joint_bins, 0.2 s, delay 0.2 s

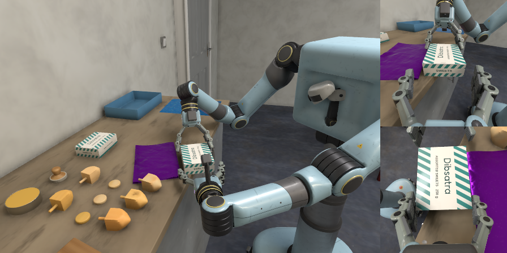R joints 26 24 107 62 -106 -46, 495 -227 924, 20 57 -80, 94 -33 0, 99. L joints 52 -12 38 72 -100 86, 542 -100 933, -34 -93 -16, -94 34 -1, 104. Torso joints 405. Camera 835 435 1368, -40 -81 -42, -89 45 -3

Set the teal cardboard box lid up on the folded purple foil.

128 128 128 128 128 128 234 124 124 133 125 131 130 255 128
